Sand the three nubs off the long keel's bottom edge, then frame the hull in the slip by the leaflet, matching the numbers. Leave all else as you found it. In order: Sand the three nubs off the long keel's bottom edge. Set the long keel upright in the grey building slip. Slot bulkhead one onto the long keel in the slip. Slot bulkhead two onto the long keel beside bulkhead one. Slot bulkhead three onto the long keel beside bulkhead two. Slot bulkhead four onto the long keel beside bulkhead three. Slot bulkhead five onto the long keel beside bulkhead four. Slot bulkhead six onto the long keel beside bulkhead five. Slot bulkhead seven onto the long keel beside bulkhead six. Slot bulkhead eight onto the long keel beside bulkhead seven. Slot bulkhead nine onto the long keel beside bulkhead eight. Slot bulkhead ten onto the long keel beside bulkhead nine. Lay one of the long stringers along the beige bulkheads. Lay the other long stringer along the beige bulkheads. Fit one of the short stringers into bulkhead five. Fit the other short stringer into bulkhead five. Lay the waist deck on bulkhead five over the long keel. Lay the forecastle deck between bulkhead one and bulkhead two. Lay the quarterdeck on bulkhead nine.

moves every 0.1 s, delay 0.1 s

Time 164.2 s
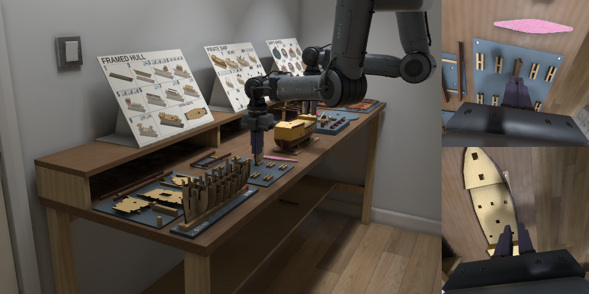C516 R585585654500600499586500449016e657535600 L529605593500600501586500449004e575538518

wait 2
L499487499
L498475495500499500500
L493472482500493500500
L488474468500487500500
L485477460500484500500
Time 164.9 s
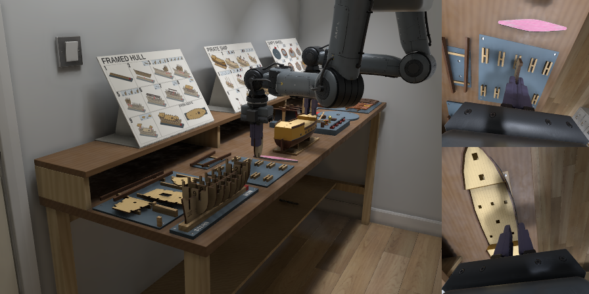C516 R585585654500600499586500449016e657535600 L527594587500600501589501455004e571538509

L483479457499483500500
L483480456499483499500
L482480456500483500500
L483481456500483500500
L482483455499483500500
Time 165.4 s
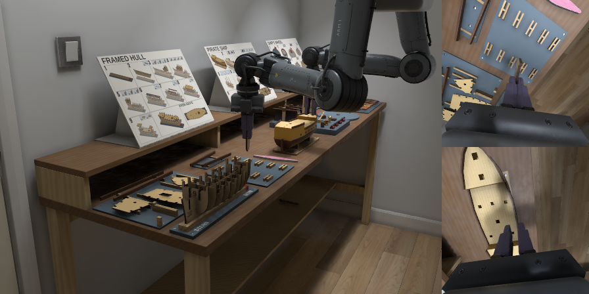C516 R585585654500600499586500449016e657535600 L518583563500600501599501486004e569537493

L482485455499482500500
L482488455500482500500
L483491456500483500500
L483494456500483500500
L482497456499482500500
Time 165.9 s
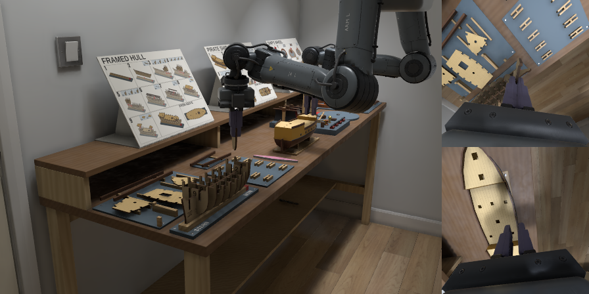C516 R585585654500600499586500449016e657535600 L508575539499600502598500520004e571534482

L483499456499482500500
L482500455499483500500
L482500455500483500500
L482500455500482500500
L483500455499482500500
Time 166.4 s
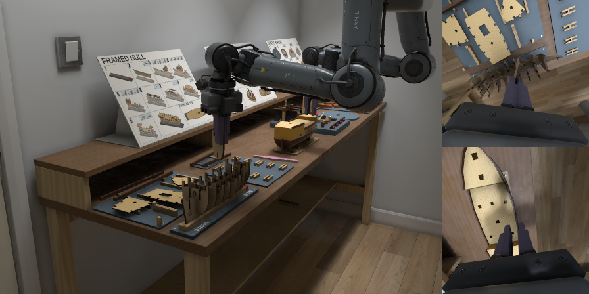C516 R585585654500600499586500449016e657535600 L498575514499600502586500552004e573534480

L482500455499483500500
L482500455500483500500
L482500455500482500500
L483501456499483500500e491501507
L485508463499486501500
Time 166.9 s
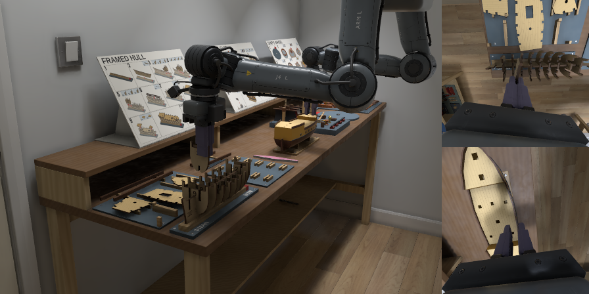C516 R585585654500600499586500449016e657535600 L488575488499600501563499578004e569534482

L489518472500488501500
L494522484499493500500
L498521495
L500514500
hold
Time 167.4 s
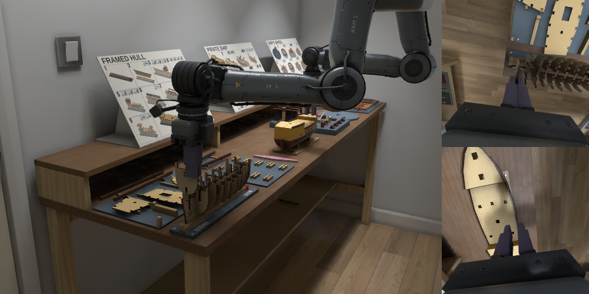C516 R585585654500600500586500449016e657535600 L485585478499600501551500586004e566536491

hold
hold
hold
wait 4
L500502500501500500500
L501504500
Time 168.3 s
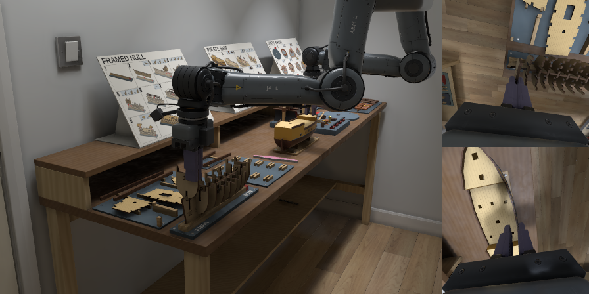C516 R585585654500600499586500449016e657535600 L484585478499600501552500586004e566536492

L501507500
L500509500
L500509500
L500508500
L500509500
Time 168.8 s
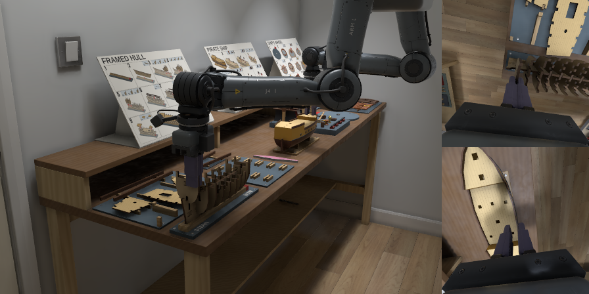C516 R585585654500600500586500449016e657535600 L485589478499600501552499586004e565537496

L500509500
L500511500
L500514500
L500512500
L500508500
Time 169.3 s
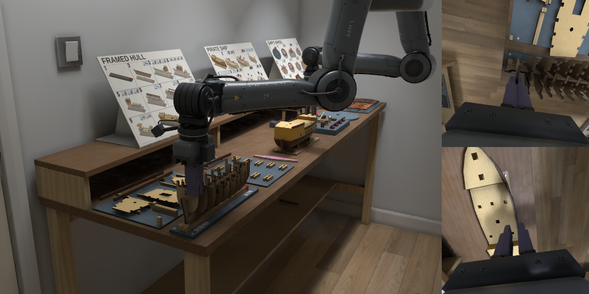C516 R585585654500600500586500449016e657535600 L485596478499600501552499586004e563537503

L500504500
hold
hold
L500501500500500500512
hold
hold
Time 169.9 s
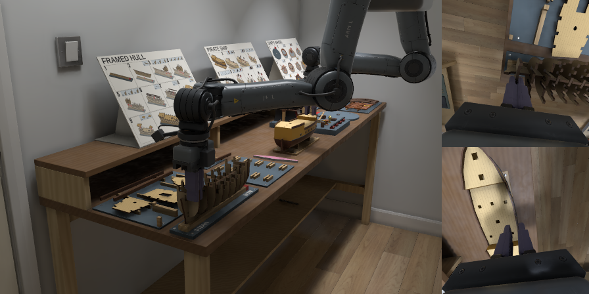C516 R585585654500600499586500449016e657535600 L485597478499600501552499586004e563537504

hold
hold
hold
hold
hold
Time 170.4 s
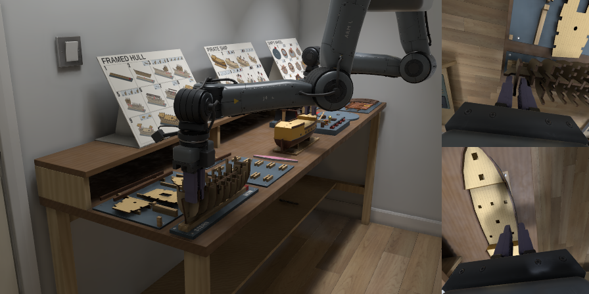C516 R585585654500600499586500449016e657535600 L485597478499600501552500586016e563537505

hold
hold
L500485500500500500497
L499471501
L496468505500503501500
L494472515500508501500
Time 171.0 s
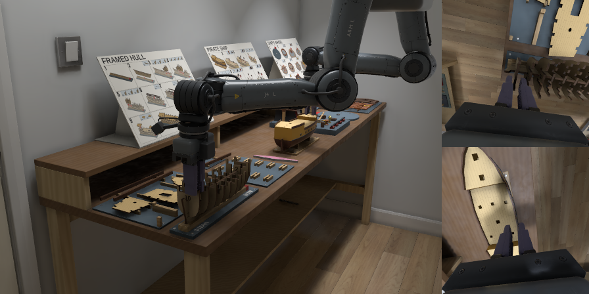C516 R585585653500600499586500449016e657535600 L484589478499600501552500585016e565536494

L492485523500513501500
L490500527500517502500
L488507531500518502500
L488508532500518502500
L487508531499519502500
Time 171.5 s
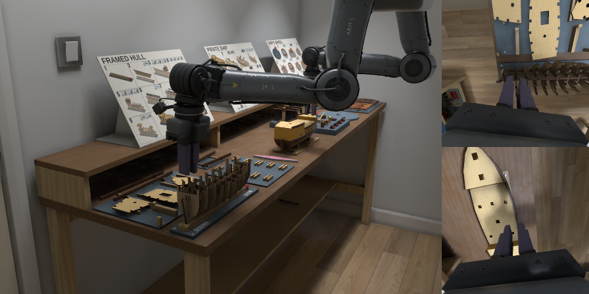C516 R585585654500600500586500449016e657535600 L479585492496600501574502567013e564537498

L487509531499519503500
L487508531500518503500
L488508532500518502500
L488508531499518502500
L488508531499518503500
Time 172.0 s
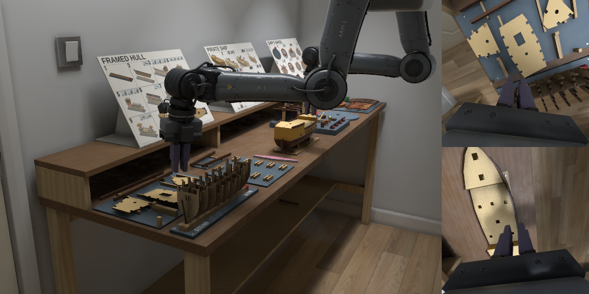C516 R585585654500600500586500449016e657535600 L472590510492600502593507537013e561537510

L488509532499519503500
L488509532499519502500
L487508531500518502500
L488508531500518503500
L488508532499518503500
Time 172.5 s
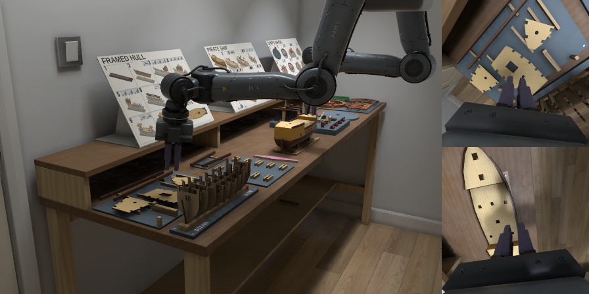C516 R585585654500600500586500449016e657535600 L465595527489599504599511502013e557536520

L488508531499518502500
L487508531500519502500
L488508531500519503500
L489508532500518503500
L489508530499517502500
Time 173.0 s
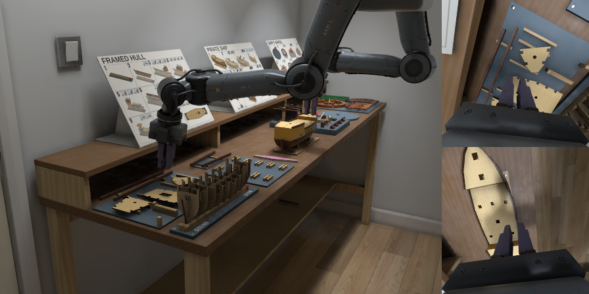C516 R585585654500600500586500449016e657535600 L458600547486599508592516463013e552533528

L491506524499514502500
L493504516500510502500
L497502509
L499500503500501500500
hold
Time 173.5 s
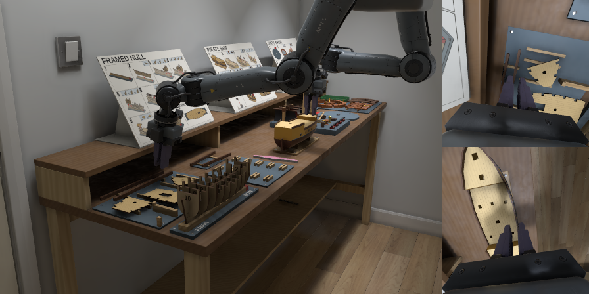C516 R585585654500600500586500449016e657535600 L455602555485599509585517450013e548531530

L500500499
hold
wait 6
L493504490
L486508479
L481509472500500499500
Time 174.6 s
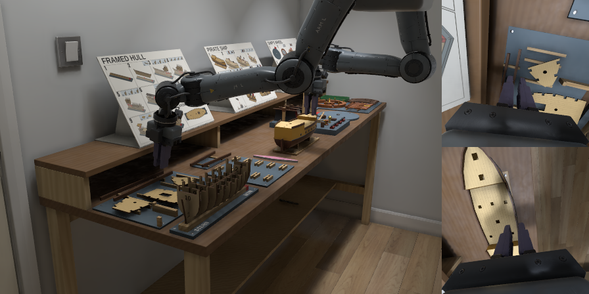C516 R585585654500600500586500449016e657535600 L453604551486599509585517450013e545530529

L482511473
L486511481
L492512491
L496512497499500500500
L498510499
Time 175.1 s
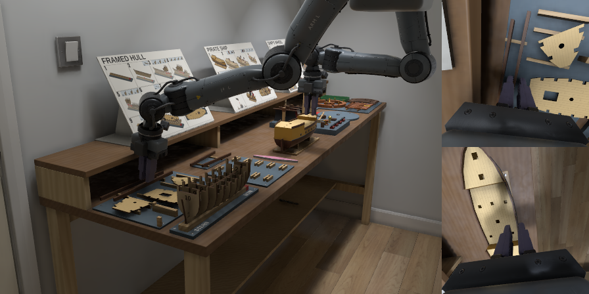C516 R585585654500600500586500449016e657535600 L445610541487599509585516449013e537526527

L499506500
hold
hold
hold
L501501500500500500487
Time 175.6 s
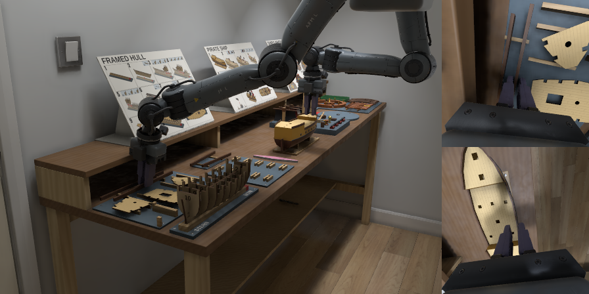C516 R585585654500600499586500449016e657535600 L445612541487599508585516449013e536526527

hold
L500500500
hold
hold
hold
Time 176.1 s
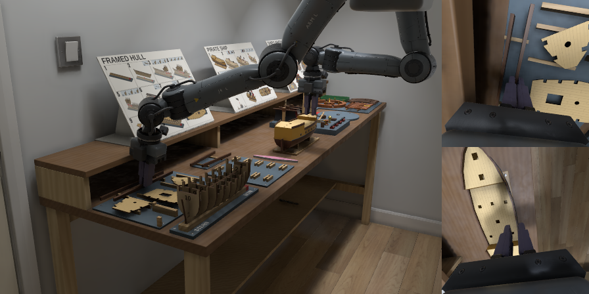C516 R585585654500600500586500449016e657535600 L445612541487599508585516449005e536526527

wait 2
L502490498
L505480496
L513477492
L522477488499500499500
L532478481498500498500
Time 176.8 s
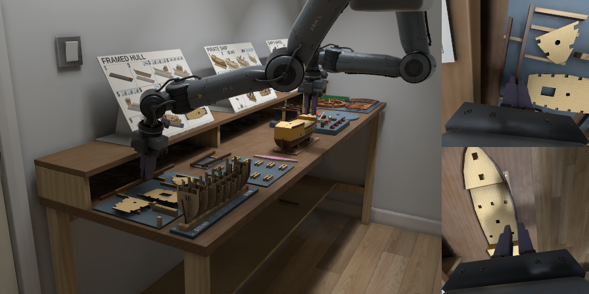C516 R584585654500600499586500449016e657535600 L449604539486599508585516449005e546531525

L538477475498500497500
L542477473498500497500
L542477473497500497500
L542478473497500497500
L542479472497500497500
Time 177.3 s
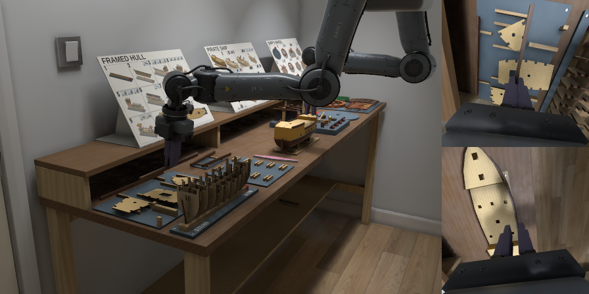C516 R585585654500600499586500449016e657535600 L473589524490600503585510449005e566538511

L544482471
L545487471498500497500
L546495471497500497500e541498482
L542503472497500497500
L529514481498500498500
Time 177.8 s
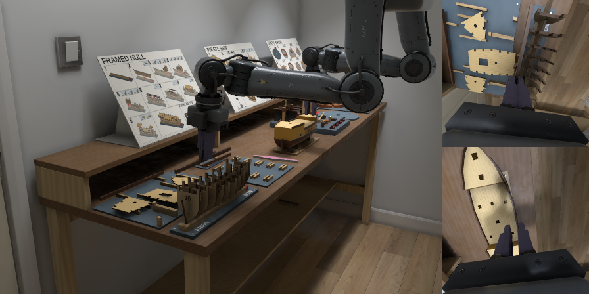C516 R585585654500600499586500449016e657535600 L497584508495600498586504448005e588537500

L513519491
L504513497
L501505499
hold
hold
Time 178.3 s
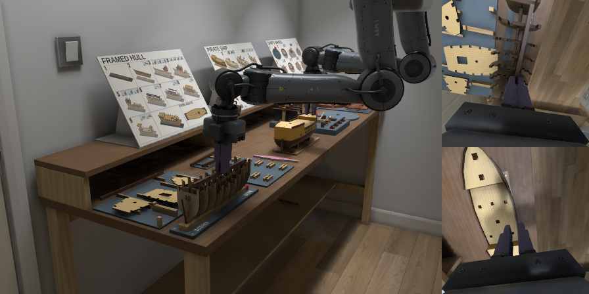C516 R585585654500600499586500449016e657535600 L501590506496600498586503448005e592537501

hold
hold
hold
L499499500
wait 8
L501503500
L501506500499500499500
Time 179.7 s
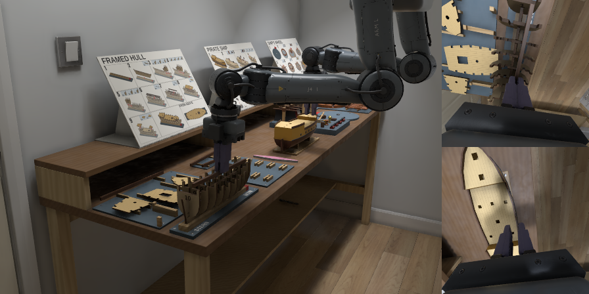C516 R585585654500600500586500449016e657535600 L501590506496600497586502448005e592537502

L501506500
L500505500
L501504501
L501502502
L501501502501500499500
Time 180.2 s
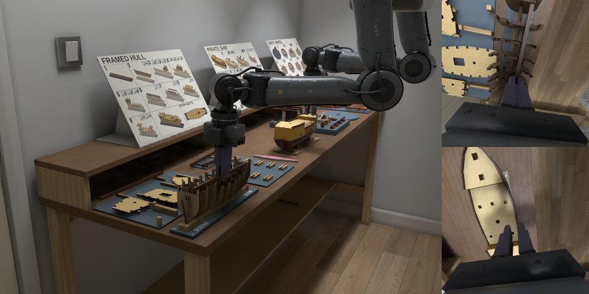C516 R585585654500600500586500449016e657535600 L501592506496600497586501448005e592537501

L501501501502500499500
L500501501503500499500
L500502500502500498500
L500504499501500499500
L499506499
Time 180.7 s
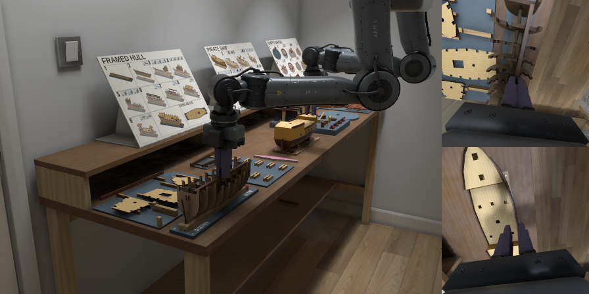C516 R584585654500600499586500449016e657535600 L501594506499600501586501448005e591537506

L500507500
L500506500
L500506500
L500505500
L500503500
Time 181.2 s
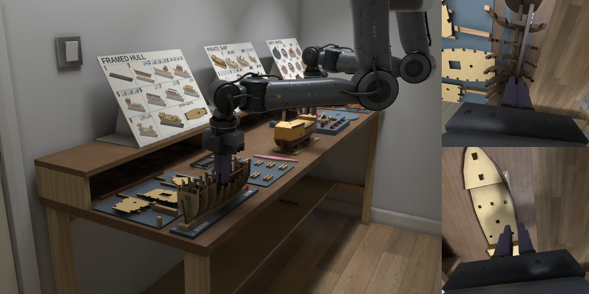C516 R585585654500600500586500449016e657535600 L501597506499600501586501448005e591537507

hold
L499500500500500499500
hold
hold
hold
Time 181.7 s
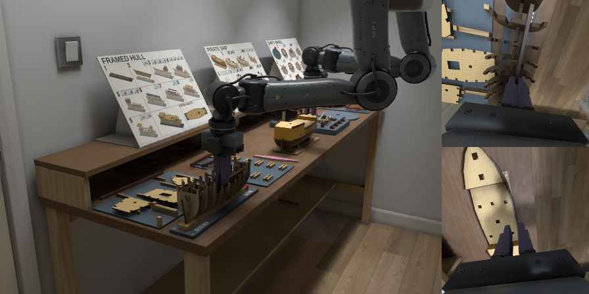C516 R585585654500600499586500449016e657535600 L501597506500600501586501448005e590538507

hold
L500500500500500500510
L500500500500500500508
hold
hold
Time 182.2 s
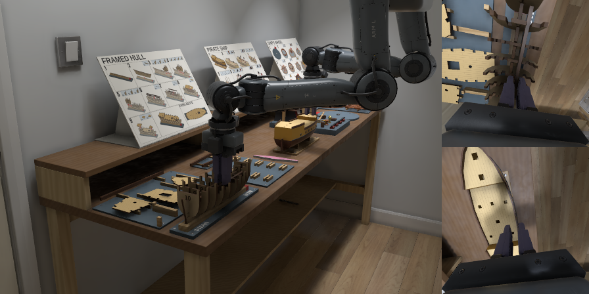C516 R585585654500600499586500449016e657535600 L501597506500600501586501448014e590538507

hold
hold
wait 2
L496489504500500501500
L490479510501500502500
L476484521502500504500
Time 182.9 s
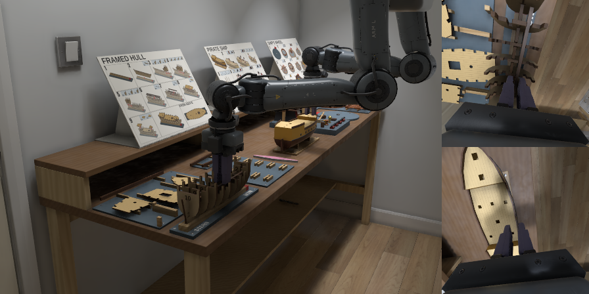C516 R585585654500600499586500449016e657535600 L499593508498600501586502448013e589538506

L464495533504501506500
L458501538504501506500
L459504538504501506500
L459507537504501507500
L459510538505501507500
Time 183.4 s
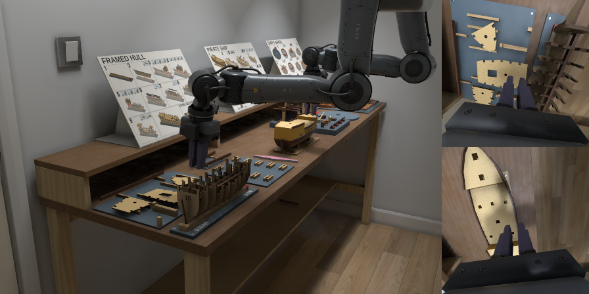C516 R584585654500600500586500449016e657535600 L479593526488599508584514448013e573538517

L459512537505501507500
L460513537504501507500
L461514536504501507500
L462513535504501507500
L470511529503501506500
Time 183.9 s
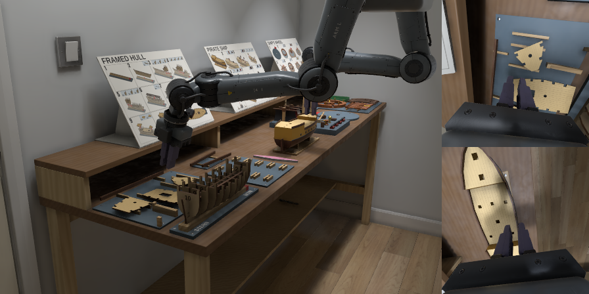C516 R585585654500600500586500449016e657535600 L457600546476596516580529448013e557533532

L479508520502501504500
L490505509
L497501502501500501500
hold
hold
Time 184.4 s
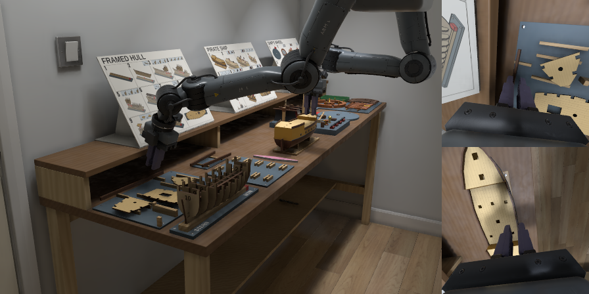C516 R585585654500600500586500449016e657535600 L449602554472594519578534448013e552531535

hold
hold
L500501500
hold
hold
L500500499
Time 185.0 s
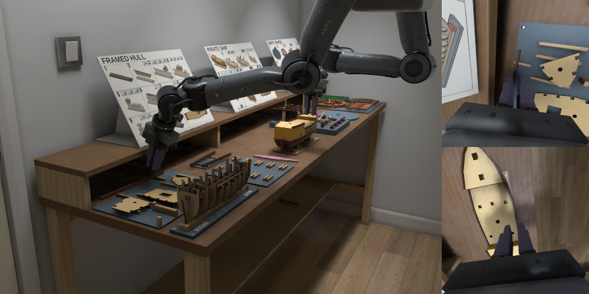C516 R585585654500600499586500449016e657535600 L449603553472594519578534448013e552531535

hold
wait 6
L492503491
L484507481
L478509475500500501500
L479510476
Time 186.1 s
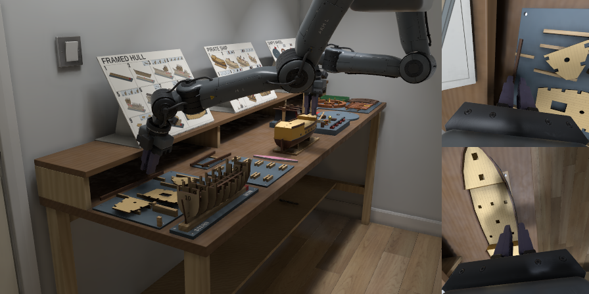C516 R584585654500600499586500449016e657535600 L443606546471594519578535448013e545529533

L484511484501500501500
L489511492
L494511498
L496510501
L498506501
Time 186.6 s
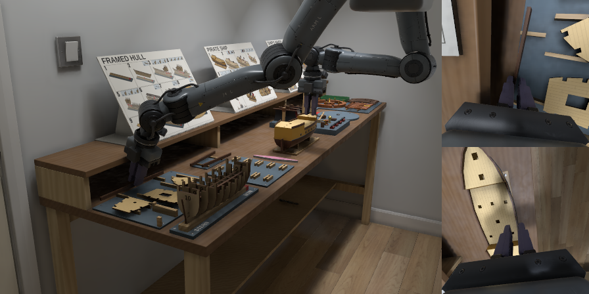C516 R585585654500600500586500449016e657535600 L437612542470593520578536448013e537526529

hold
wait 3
L500500500500500500487
hold
hold
hold
